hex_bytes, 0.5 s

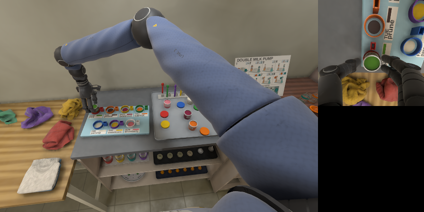R -426 650 624, -2 100 0, 6 0 -100, 55, tips 0 -39 177, 15 38 178, -15 39 178. Base. Head -15 46. Camera 720, 0 72 69, 100 0 0

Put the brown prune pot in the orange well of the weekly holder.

B4682B63B8008008008A08007E180080081A800800818800800800800800800
